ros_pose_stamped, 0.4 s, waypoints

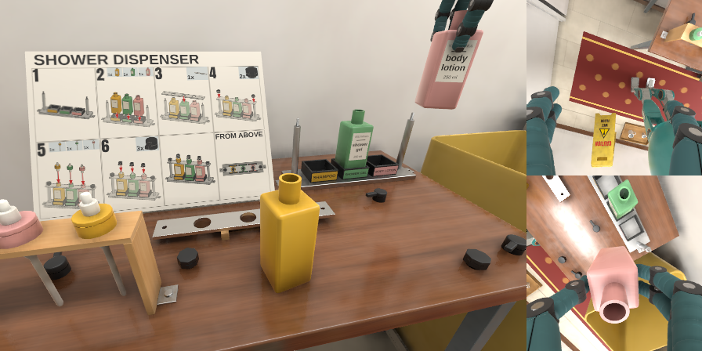R 449 -519 280, 1 1 -100, 72 -69 0, 46, tips 0 -32 145, 12 30 146, -12 32 146. L 343 380 352, 0 0 -100, 0 -100 0, 126, tips 0 75 145, 12 -74 147, -12 -74 147. Base. Head -27 27. Camera 189 -42 263, 79 -40 -45, -45 -89 0
right_pose: {position: {x: 0.4486, y: -0.5194, z: 0.2795}, orientation: {x: -0.919, y: -0.394, z: -0.007, w: 0.002}}
right_gripper: {position: 0.0463}
right_thumb: {thumb_x: 0.0000, thumb_y: -0.0323, thumb_z: 0.1449}
right_index: {index_x: 0.0115, index_y: 0.0304, index_z: 0.1462}
right_middle: {middle_x: -0.0115, middle_y: 0.0317, middle_z: 0.1462}
left_pose: {position: {x: 0.3432, y: 0.3795, z: 0.3518}, orientation: {x: 1.000, y: 0.000, z: 0.000, w: 0.000}}
left_gripper: {position: 0.1261}
left_thumb: {thumb_x: 0.0000, thumb_y: 0.0751, thumb_z: 0.1454}
left_index: {index_x: 0.0115, index_y: -0.0741, index_z: 0.1465}
left_middle: {middle_x: -0.0115, middle_y: -0.0741, middle_z: 0.1465}
base: {forward: 0.0000, left: 0.0000, turn_left: 0.000}
head: {pan: -0.471, tilt: 0.472}

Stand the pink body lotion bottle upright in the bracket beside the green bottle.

right_pose: {position: {x: 0.5076, y: -0.5244, z: 0.2782}, orientation: {x: -0.860, y: -0.511, z: -0.004, w: -0.002}}
right_gripper: {position: 0.0320}
right_thumb: {thumb_x: 0.0000, thumb_y: -0.0110, thumb_z: 0.1391}
right_index: {index_x: 0.0115, index_y: 0.0135, index_z: 0.1423}
right_middle: {middle_x: -0.0115, middle_y: 0.0139, middle_z: 0.1423}
left_pose: {position: {x: 0.3433, y: 0.3797, z: 0.3509}, orientation: {x: 1.000, y: 0.000, z: 0.000, w: 0.000}}
base: {forward: 0.0002, left: 0.0001, turn_left: 0.000}
